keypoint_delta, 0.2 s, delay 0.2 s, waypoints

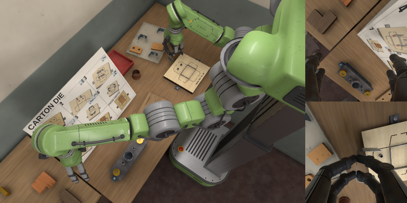R 97 900 713, 0 100 1, 69 1 -72, 0, tips 18 -4 146, 18 6 146, -18 5 145, -18 -6 145. L -263 815 158, 0 100 0, -18 0 98, 126, tips 18 74 147, 18 -74 147, -18 -74 147, -18 74 147. Base. Camera 979, 0 90 43, 100 0 0

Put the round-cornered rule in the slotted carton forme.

R523528454500501496505500502t500524485i500466477m500468478r500532478 L499500500501500501500501501 B500500500
